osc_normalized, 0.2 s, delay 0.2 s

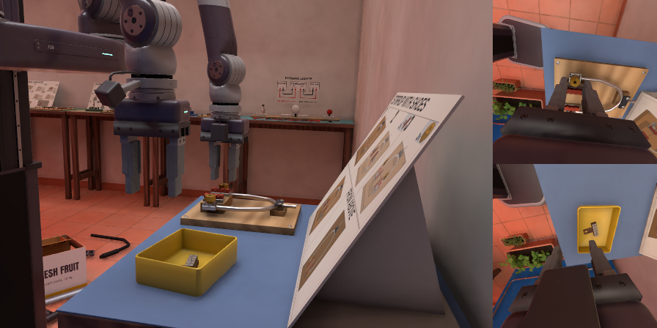R 452 -237 123, 0 0 -100, 99 12 0, 54. L 433 87 77, 0 0 -100, 100 5 0, 30. Base. Camera 764 -759 267, -31 93 -18, 95 32 3

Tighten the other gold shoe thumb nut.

[0.000, 0.000, 0.000, 0.000, 0.000, 0.000, -0.14, 0.001, 0.000, -0.031, 0.000, 0.000, 0.000, 0.35, 0.000, 0.000, 0.000]
